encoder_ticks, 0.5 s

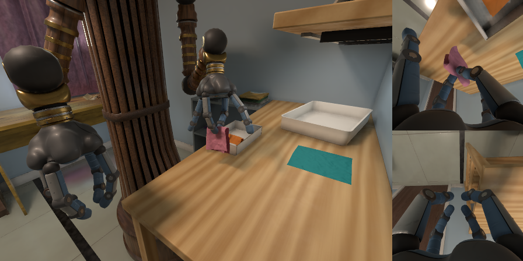R joints -47 -27 67 124 28 -95 -53, 451 -476 889, 26 0 -97, 67 72 18, 33, tips 0 -26 179, 25 0 179, 0 26 179, -26 0 179. L joints -49 4 15 120 3 -105 -53, 501 -77 940, 22 -23 -95, 0 97 -24, 0, tips 0 8 179, 123 0 175, 0 -12 178, -116 0 177. Torso joints 482. Base. Camera 825 -540 1178, -62 68 -40, 75 66 -4
1512,1744,2808,3457,2367,964,1444,33,0,-26,179,25,0,179,0,26,179,-26,0,179,1486,2090,2217,3411,2083,852,1446,0,0,8,179,123,0,175,0,-12,178,-116,0,177,482,0,0,2048

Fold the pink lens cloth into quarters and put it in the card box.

1512,1744,2808,3457,2366,964,1445,33,0,-26,179,25,0,179,0,26,179,-26,0,180,1491,2047,2210,3478,2029,818,1424,0,0,-5,171,129,0,171,0,5,168,-116,0,177,482,0,0,2048
